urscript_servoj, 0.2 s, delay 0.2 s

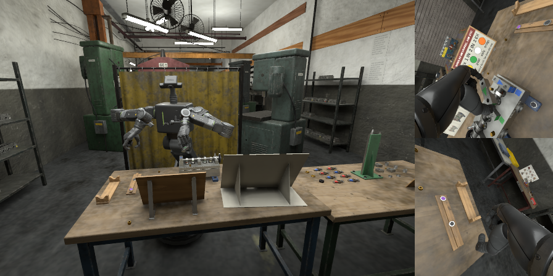R joints 96 14 -88 90 57 -103 94, 532 -45 203, -5 -10 -99, 90 -43 0, 18, tips 17 24 107, 17 70 108, 6 43 74, -10 40 66, -22 39 60. L joints 64 57 -50 134 48 -107 54, 410 263 205, 0 25 -97, -100 -1 0, 46, tips 15 -6 125, 16 -89 126, 7 -45 63, -10 -42 56, -22 -42 51. Torso joints 288. Base. Camera 1533 757 590, -92 -28 -26, -29 96 -1
servoj([1.6707, 0.2489, -1.5445, 1.5660, 0.9970, -1.8028, 1.6394]) # right
rq_move(208) # right
set_thumb([0.017, 0.024, 0.107]) # right
set_index([0.017, 0.070, 0.108]) # right
set_middle([0.006, 0.043, 0.074]) # right
set_ring([-0.010, 0.040, 0.066]) # right
set_little([-0.022, 0.039, 0.060]) # right
servoj([1.1214, 0.9891, -0.8752, 2.3408, 0.8394, -1.8716, 0.9368]) # left
rq_move(132) # left
set_thumb([0.015, -0.006, 0.125]) # left
set_index([0.016, -0.089, 0.126]) # left
set_middle([0.007, -0.045, 0.063]) # left
set_ring([-0.010, -0.042, 0.056]) # left
set_little([-0.022, -0.042, 0.051]) # left
set_torso([0.288])
set_base([0.000, 0.000, 0.0000])

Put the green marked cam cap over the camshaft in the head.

servoj([1.6691, 0.2498, -1.5456, 1.5648, 0.9959, -1.8006, 1.6385]) # right
set_middle([0.007, 0.044, 0.073]) # right
set_ring([-0.010, 0.040, 0.065]) # right
set_little([-0.021, 0.038, 0.059]) # right
servoj([1.1394, 1.1626, -0.9542, 2.3198, 0.8397, -1.9271, 1.1906]) # left
rq_move(174) # left
set_thumb([0.016, -0.024, 0.123]) # left
set_index([0.016, -0.070, 0.125]) # left
set_middle([0.007, -0.044, 0.063]) # left
set_little([-0.021, -0.042, 0.051]) # left
set_base([0.000, 0.000, -0.0002])
